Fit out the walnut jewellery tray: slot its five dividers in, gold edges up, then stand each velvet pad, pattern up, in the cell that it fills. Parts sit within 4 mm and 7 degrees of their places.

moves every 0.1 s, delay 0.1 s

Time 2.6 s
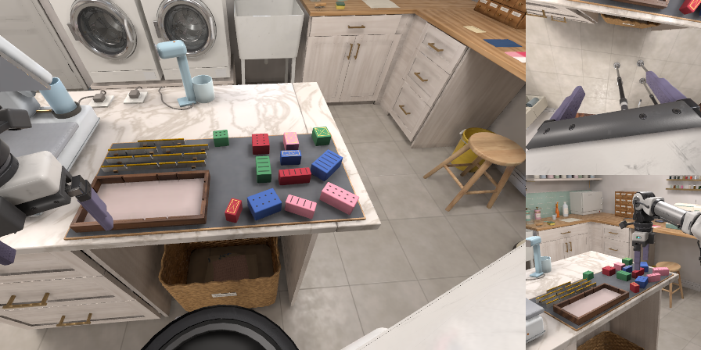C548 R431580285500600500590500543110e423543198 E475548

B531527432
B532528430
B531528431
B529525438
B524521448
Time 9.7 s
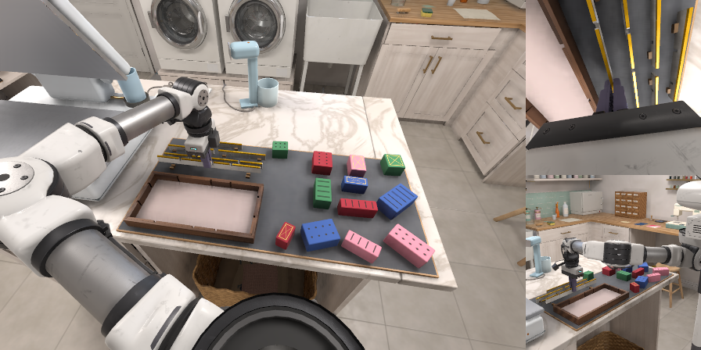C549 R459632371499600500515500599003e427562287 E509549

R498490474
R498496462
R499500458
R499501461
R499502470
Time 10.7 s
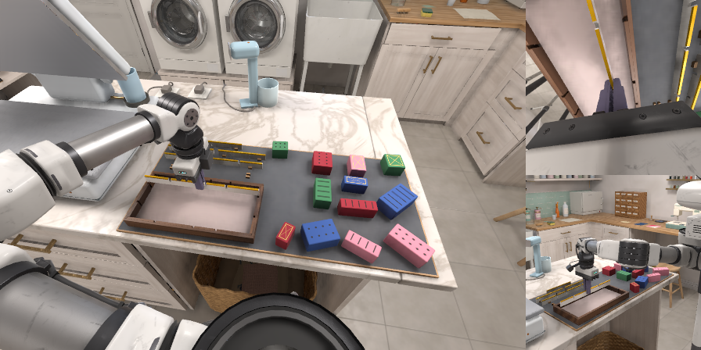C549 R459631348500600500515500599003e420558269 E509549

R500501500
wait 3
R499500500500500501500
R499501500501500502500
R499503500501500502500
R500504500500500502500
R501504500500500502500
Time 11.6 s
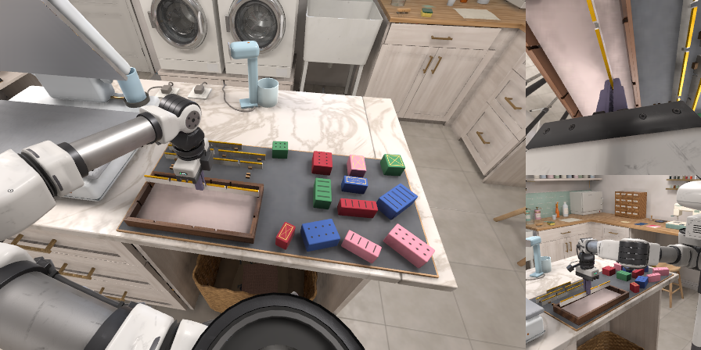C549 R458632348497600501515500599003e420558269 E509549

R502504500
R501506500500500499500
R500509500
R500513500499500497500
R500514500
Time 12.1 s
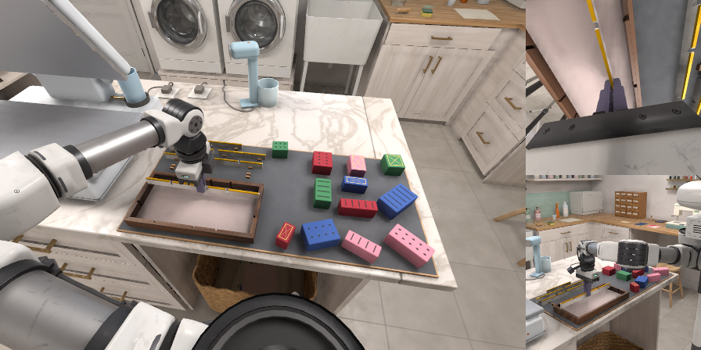C549 R459636348497600500515500599003e420560270 E509549

R500511500500500498500
R499506500
hold
hold
R500502500500500500511
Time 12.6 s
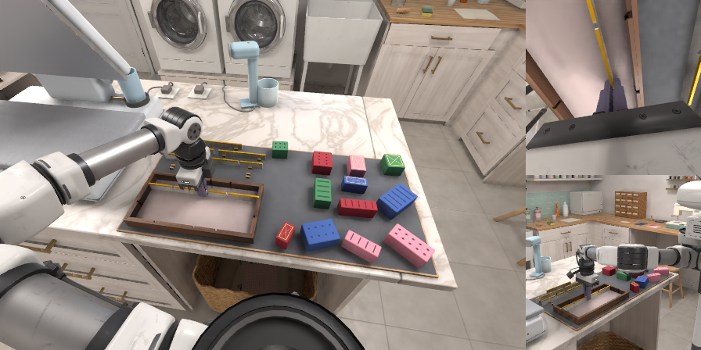C549 R459639349500600500515500599003e419562270 E509549

hold
hold
hold
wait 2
R499495500
R499489500
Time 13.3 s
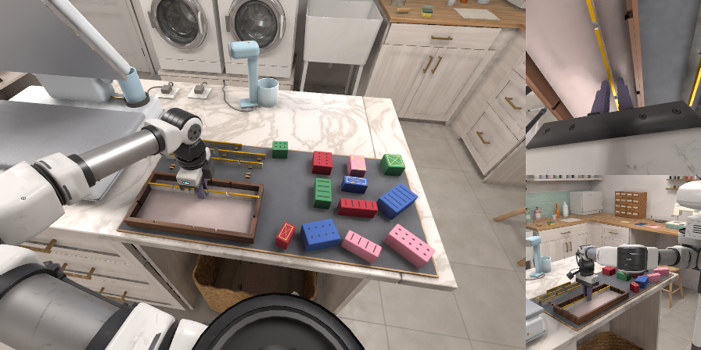C549 R459640348500600500515500599014e419562269 E509549

R500482501500500500508
R501476502
R501478510
R503487522
R505496538
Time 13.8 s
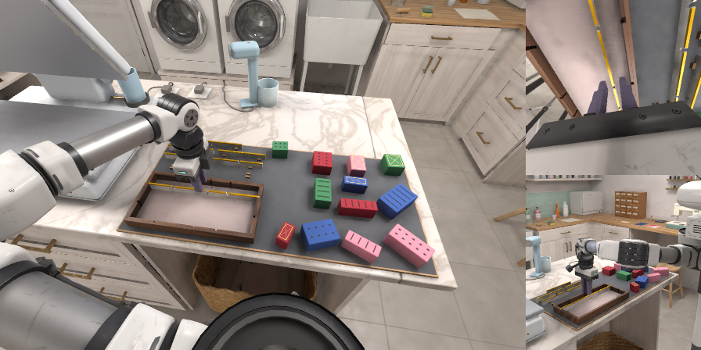C549 R459630351500600500515500599022e421558272 E509549

R506500552
R506500557
R506501553
R505502540
R503504524
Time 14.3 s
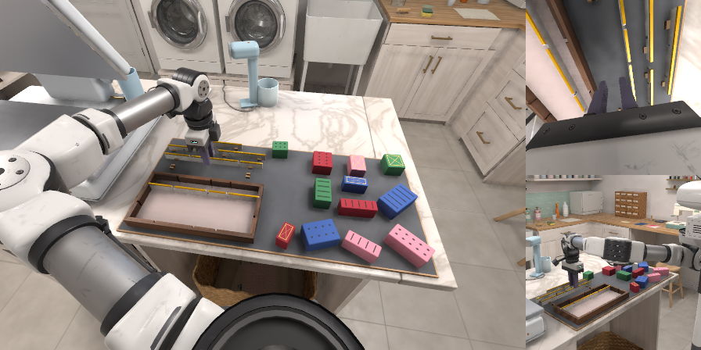C549 R461630376500600500515500599022e431562294 E509549

R501505511
R500504504
hold
hold
hold
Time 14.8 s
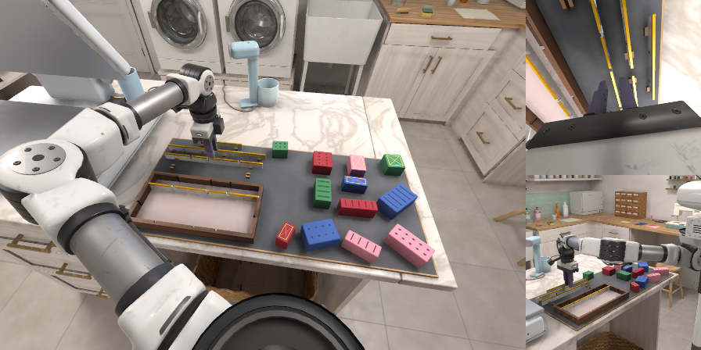C549 R462631381500600500515500599022e433563296 E509549

R499508500
R499516501500500501500
R499521501
R500520501500501500491
R500515500
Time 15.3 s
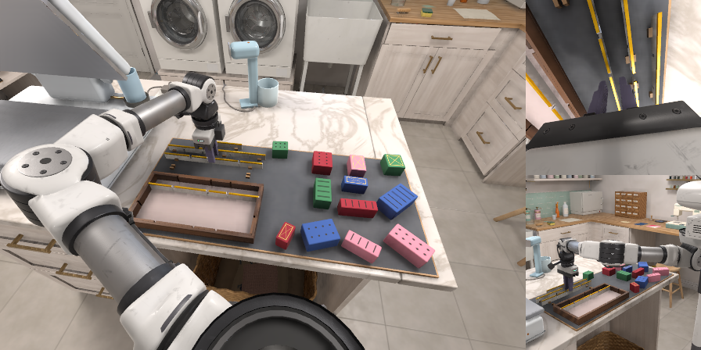C549 R462639381499600500515500599022e433566297 E509549

R500508500500500500478
R500502500
hold
hold
hold
R500494501
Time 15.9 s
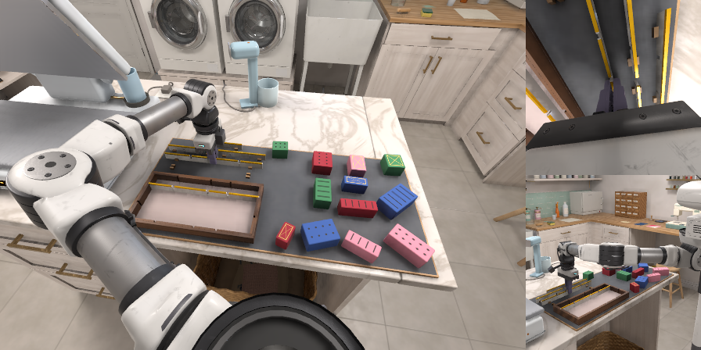C549 R462641381499600500515500599003e432568297 E509549

R500486501
R500474500501499500500
R500467499501498500500
R499473495500492500500
R499484492499486500500
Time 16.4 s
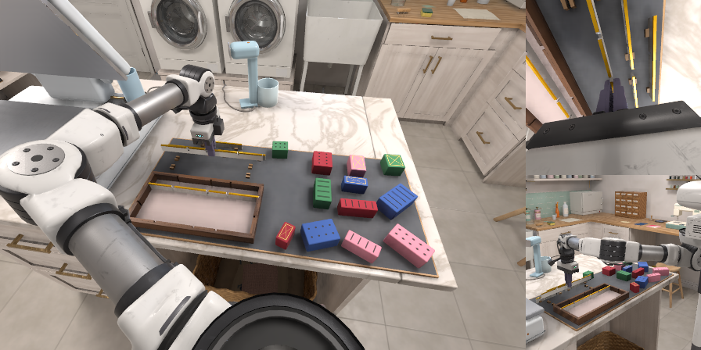C549 R462629381499600501510499599003e432561295 E509549

R498494488499479500500
R498498485500472500500
R497499482500465500500
R497500479500461499500
R497500478500460499500
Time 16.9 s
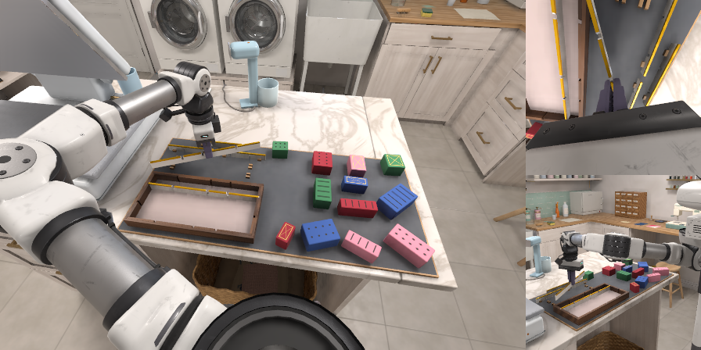C549 R460628371499600500452499588003e429557289 E509549

R497500478500459499500
R497499478499458500500
R497500478499458500500
R497500478500458500500
R497500478500458499500e492497480
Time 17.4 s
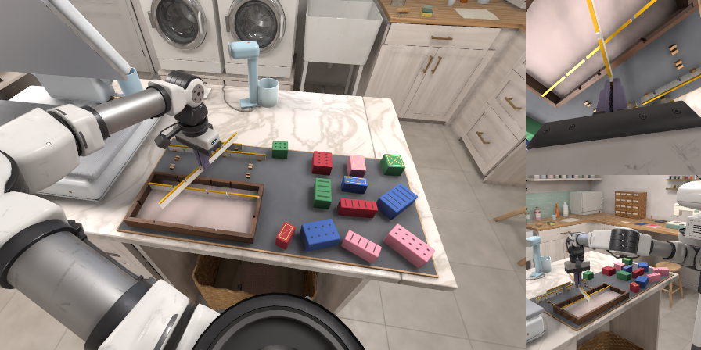C549 R459627361499600500408499539003e426550279 E509549

R497500478500458499500e490503479
R497501478500459500500e492499480
R497500478499459500500e494497481
R497500478499458500500e492503480
R497500478500458500500e493501479
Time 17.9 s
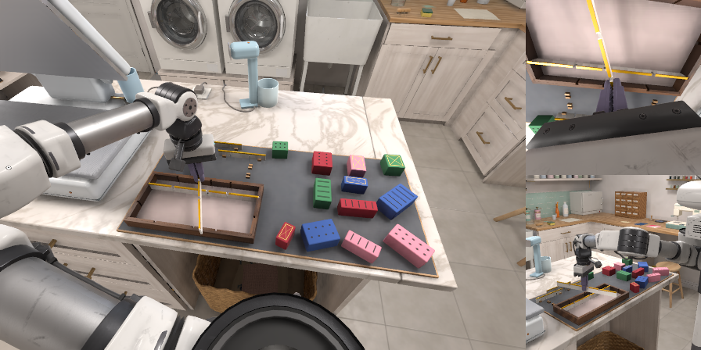C549 R458628349500600500406500466003e422551269 E509549

R497500478500458500500e495496479
R497500478500458500500e494503479
R497500478500459500500e495502479
R497500480499462500500e497497481
R497500482499466500500e497500484
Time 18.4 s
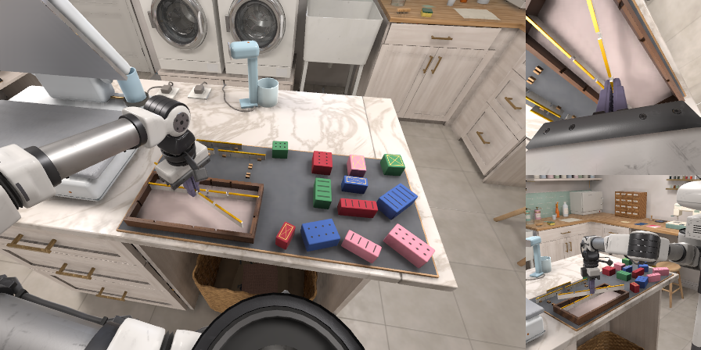C549 R456627338499600500452500412003e420550258 E509549

R498504485500472500500e494511485
R498507489500479500500e495511489
R499509493500487500500
R499508497500493500500
R500506498500497500500
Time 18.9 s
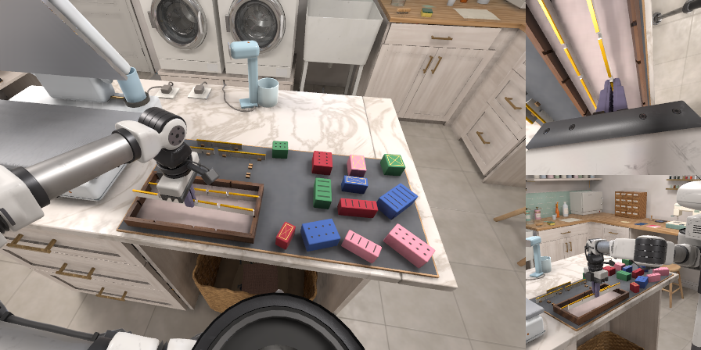C549 R455630333499600500484500401003e418553253 E509549

hold
R500501500
hold
hold
R501501500499499500500
R502501499
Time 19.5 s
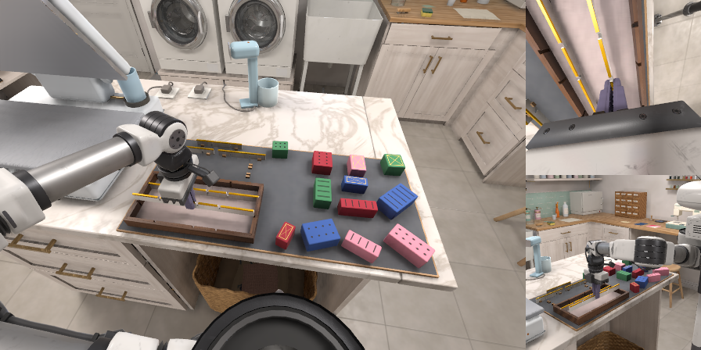C549 R456631333499600500485500401003e418554254 E509549

R501501499499499499500
R500502499500500498500
R500503500500500497500
R500504500500500497500
R499504501
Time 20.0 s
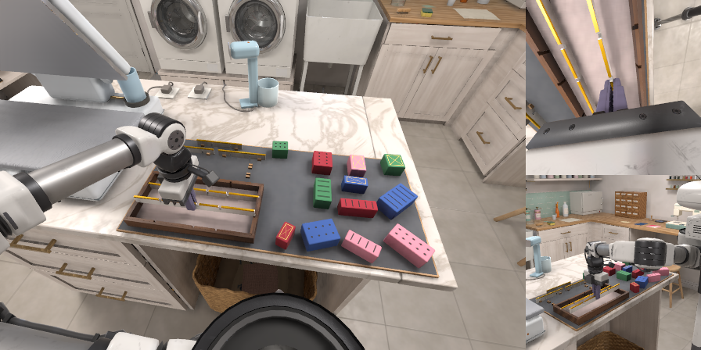C549 R456633333503600499486499401003e417555253 E509549

R498504500
R499506500500500501500
R500509500500500502500
R501513500500500502500
R501515500500500503500
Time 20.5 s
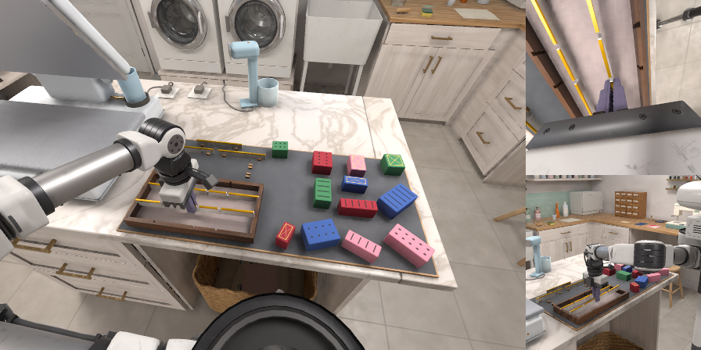C549 R456636333502600499486499401003e417557254 E509549

R500512500500500503500
R500507500
hold
R500503500
hold
hold
R500503500500500499511
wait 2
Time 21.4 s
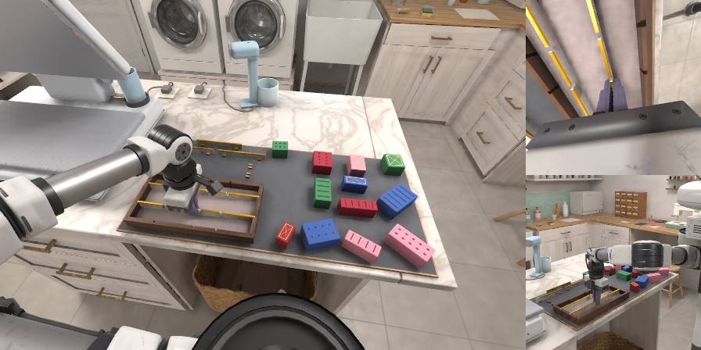C549 R456639333499600500486499401003e417557256 E509549

hold
hold
hold
R500496500
R500489500
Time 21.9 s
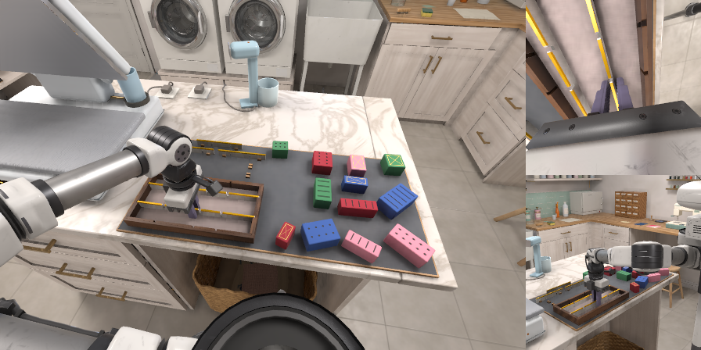C549 R456640333499600499486499401014e417557255 E509549

R501482500500500500508
R501476501
R504478508
R510487519
R517496534
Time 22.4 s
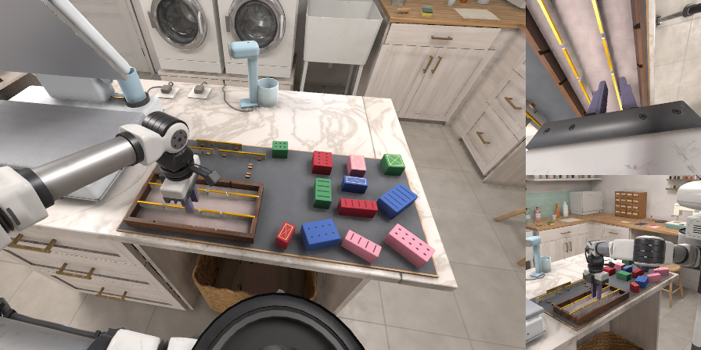C549 R457630335499600500486499401022e419553258 E509549

R524500548
R529500557
R532500560e522511562
R532500561
R532500562
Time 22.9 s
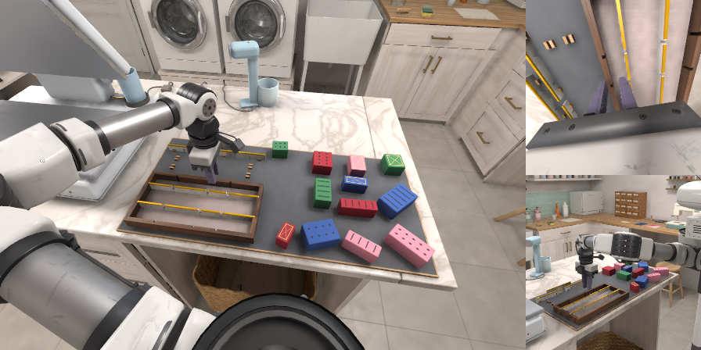C549 R470630361499600499486499401022e428557287 E509549

R530501558
R526501550
R518502537501501500500
R511504522
R505505510
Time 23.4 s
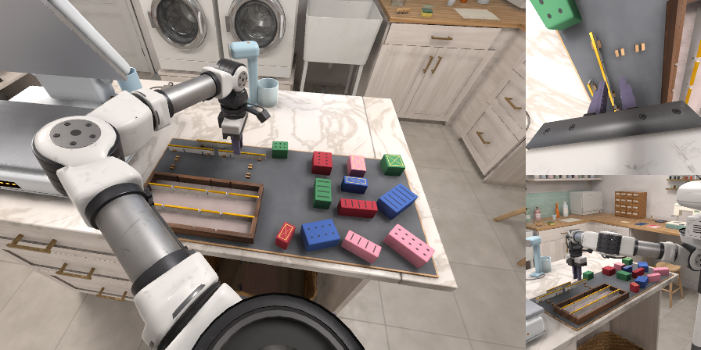C549 R482631386499600499485499401022e443561307 E509549

R501503504
hold
R500501500
R500501500
hold
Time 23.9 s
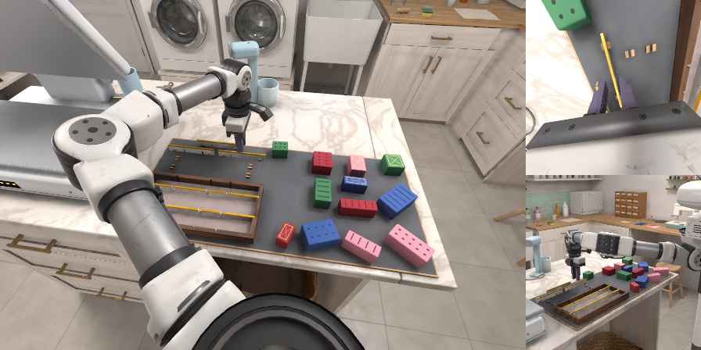C549 R483632388499600499485499401022e444562308 E509549

hold
R500507500
R500515499500499500500
R500520499
R500520500500500500491
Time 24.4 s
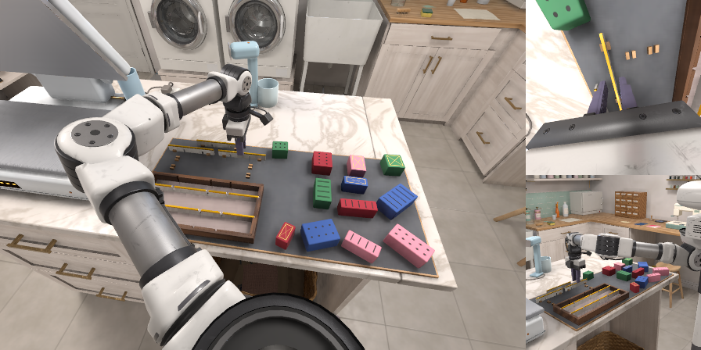C549 R483637388499600499486499401022e443564308 E509549

R500514500
R500508500500500500478
hold
hold
hold
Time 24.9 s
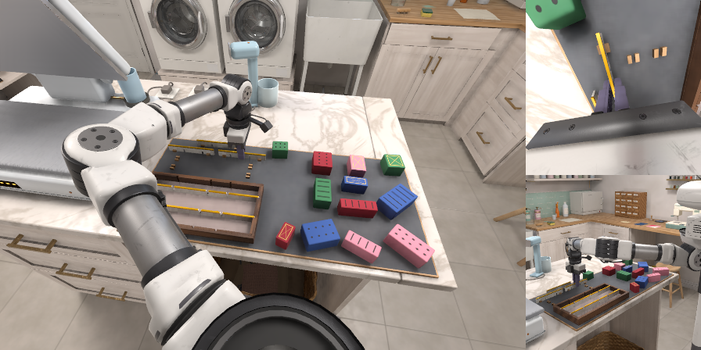C549 R483641388499600499485499401003e443566309 E509549

R500499500
R500494500
R500487500
R500476500
R499470499500501500500
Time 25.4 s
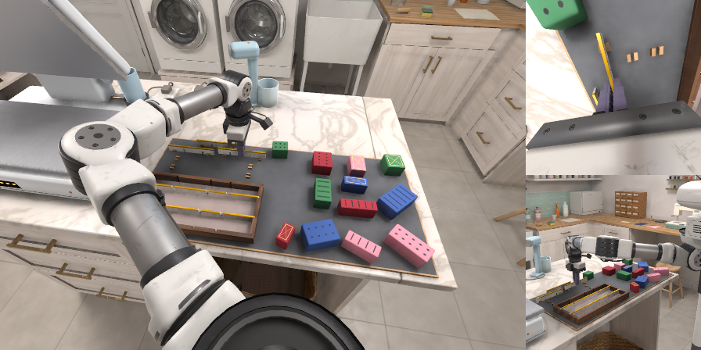C549 R483636388499600500485499401003e443563308 E509549

R497473493500506500500
R494482487500512500500
R488491476500522500500
R484497466500532500500
R480500457500539499500
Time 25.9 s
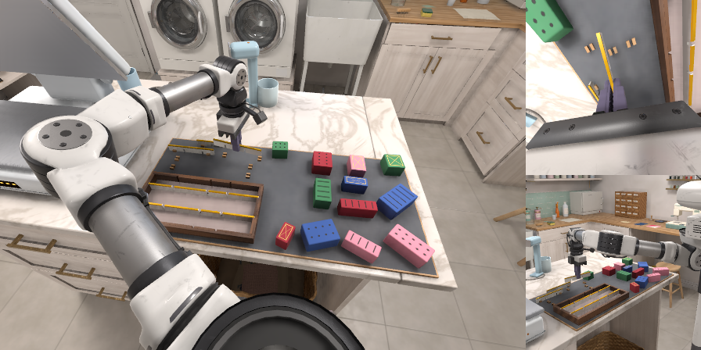C549 R479628378499600500457500410003e436558299 E509549

R478500453499543500500
R477500451499545500500
R477500451499546500500e473507454
R477501451499545500500e476508453
R477502453499544500500
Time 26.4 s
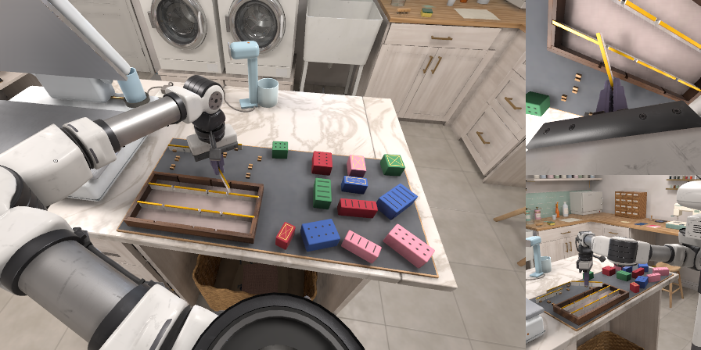C549 R468627353499600500405499467003e422560276 E509549

R480505459499538500500
R485507467499530500500
R491508479500519500500
R495508489500510500500
R498506496500504500500
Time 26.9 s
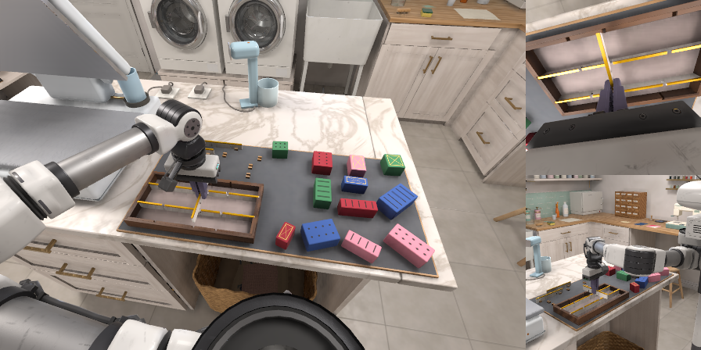C549 R461631339499600500401499513003e417563261 E509549

R499503499
hold
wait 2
R500502500498500500500
R500503500496500501500
R500504500495500501500
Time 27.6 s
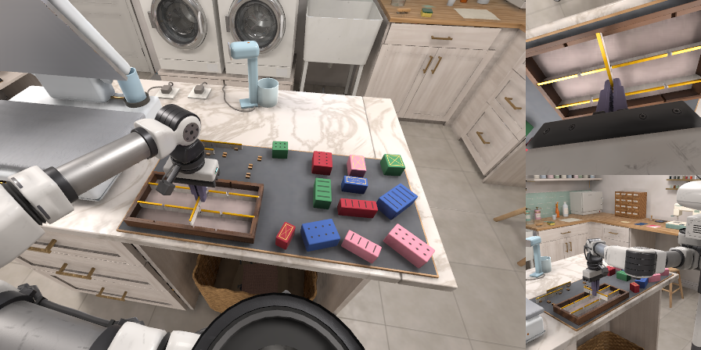C549 R461632338499600498401499515003e417563262 E509549

R500505500496500501500
R500505501
R500504502
R500505501501500499500
R500508500503500499500
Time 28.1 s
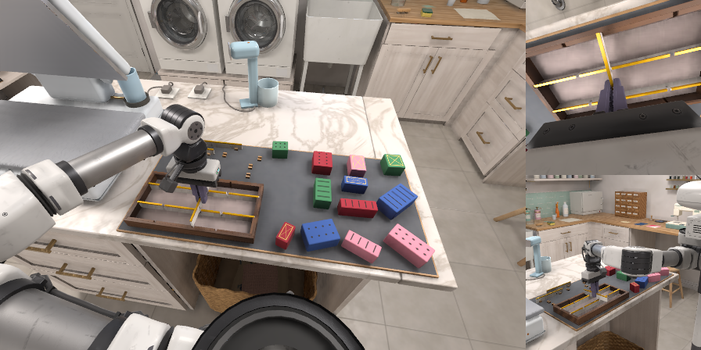C549 R461634339498600494401499515003e418564264 E509549

R500513500504500499500
R500515500504500500500
R500512499503500500500
R500509500
hold
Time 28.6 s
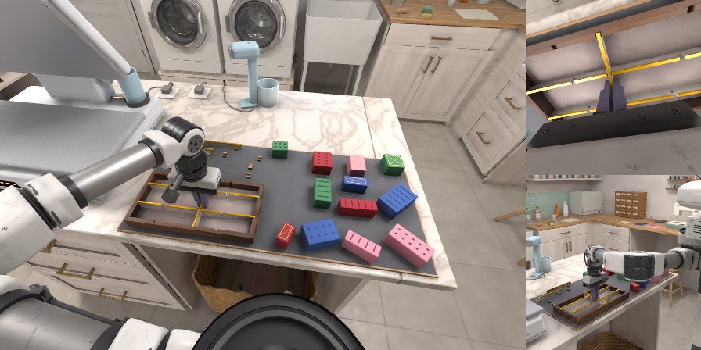C549 R461640338499600499401499515003e417567262 E509549

hold
R499503500500500500511
hold
hold
hold
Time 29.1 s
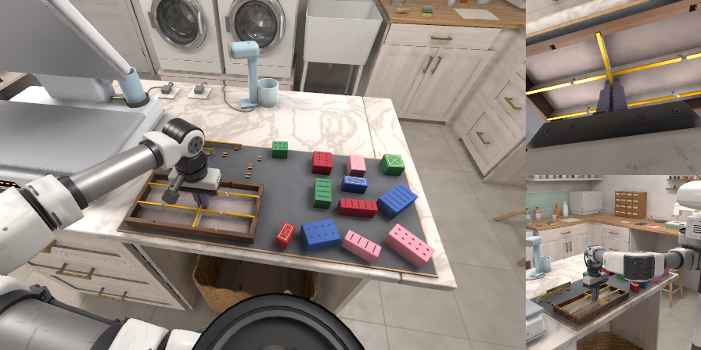C549 R461640339499600499401499515014e416567262 E509549

R500500500
hold
R500496500
R500491500
R500484500500500500508
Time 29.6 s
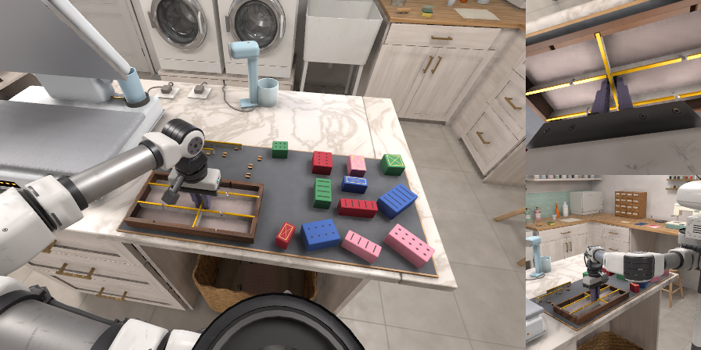C549 R461639338499600499401499515014e417566262 E509549

R500477501500501499500
R501477507500505499500
R501484515500511500500
R502493528500520500500
R502498541500530500500
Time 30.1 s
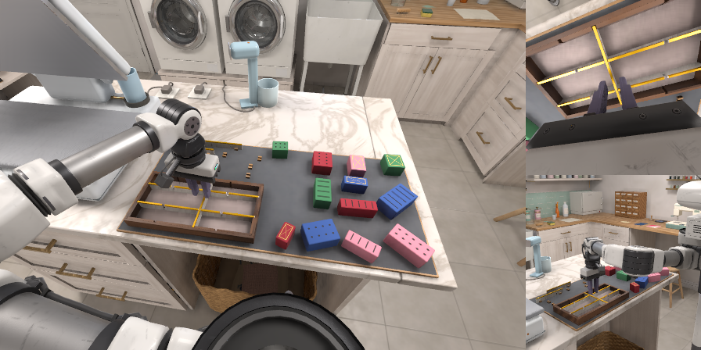C549 R461630345499600500405499530022e418563266 E509549

R503500551500537500500
R504500557500541500500
R504501560501544500500
R503501561501545500500
R503501560501544500500
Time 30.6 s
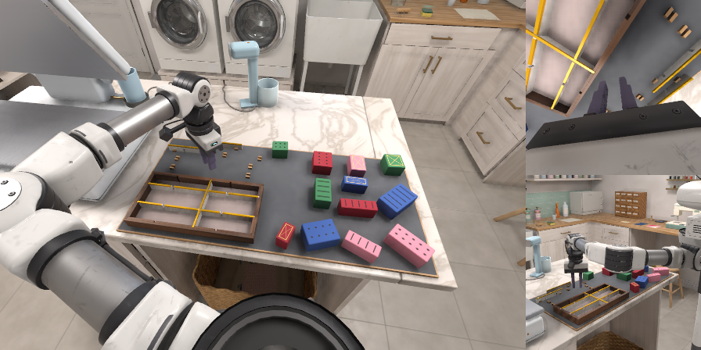C549 R462630373500600499449500586022e428568290 E509549

R503500559501543500500
R503501554501539501500
R503502545501533501500
R502503532501524501500
R500504518501514500500
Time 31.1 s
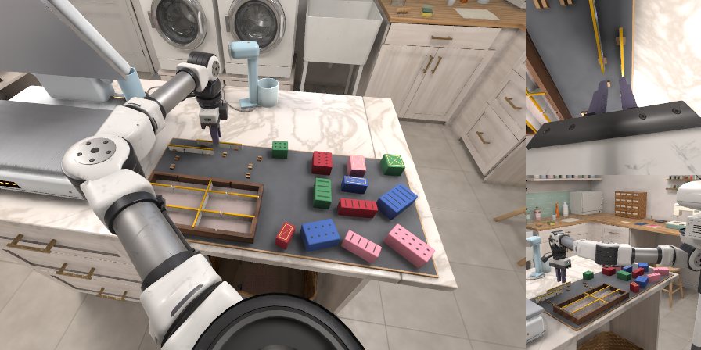C549 R464630398500600499509501600022e444571310 E509549

R499504509501506500500
R499503503
R500502501
R500501500
hold
